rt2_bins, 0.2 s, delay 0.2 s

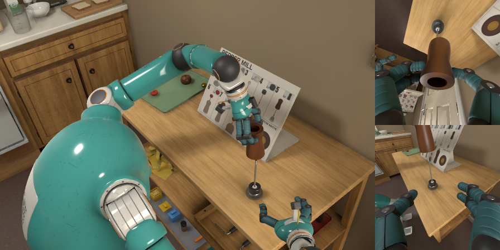R 470 -319 158, 25 89 -37, 96 -27 0, 80, tips 0 -49 146, 12 48 147, -12 48 147. L 488 -132 255, 27 -28 -92, 70 72 -1, 42, tips 0 31 131, 12 -27 130, -12 -28 130. Base. Camera 92 -820 960, 21 74 -64, 94 -33 -8

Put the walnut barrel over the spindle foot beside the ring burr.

0 128 128 128 128 128 128 93 128 128 128 128 128 128 128 128 128 128 128 128 127 128 128 200 128 128 128 128 128 128 128 128 128 128 128 128
